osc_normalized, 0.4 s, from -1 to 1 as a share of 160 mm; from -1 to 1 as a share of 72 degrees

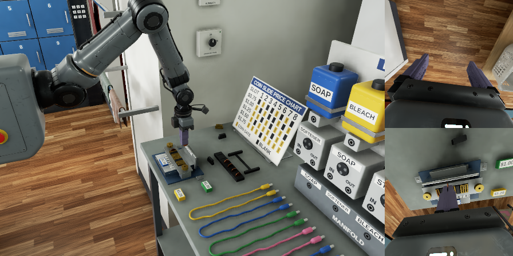R 68 -634 108, 0 0 -100, -100 -3 0, 1. L 579 58 33, 0 0 -100, 0 100 0, 94. Base. Camera -916 -289 786, 80 -31 -51, -37 -93 -1

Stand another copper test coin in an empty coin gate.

[0.081, 0.222, -0.158, 0.000, 0.000, 0.000, 1.00, 0.000, 0.000, 0.000, 0.000, 0.000, 0.000, -1.00, 0.000, 0.000, 0.000]
